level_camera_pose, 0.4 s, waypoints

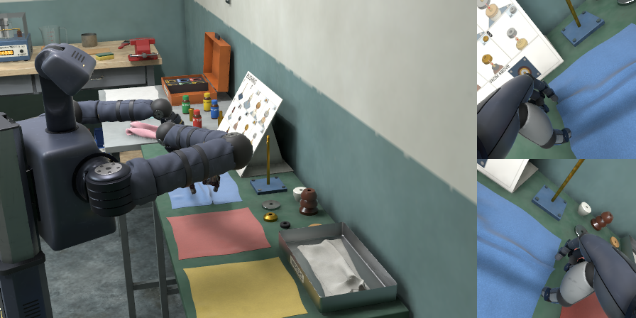R -122 792 1719, -2 100 3, 98 1 20, 34, tips 15 13 125, 15 81 126, 6 44 74, -9 40 66, -21 39 59. L -165 794 1931, -1 100 -4, -98 -1 -19, 33, tips 15 -13 124, 15 -80 126, 6 -43 74, -10 -41 66, -21 -39 60. Base. Camera 843, -1 37 93, 100 2 0
R469698680498600503598501520034t500500500i500500500m500500500r500500500l500500500 L459698733499600496402499481033t500500500i500500500m500500500r500500500l500500500 B500500500

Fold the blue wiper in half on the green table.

R470698680498600503598501520033t500501500 L459698733501600497402500481036t500503501i501495500m500499507r500500499l500500499 B500500501
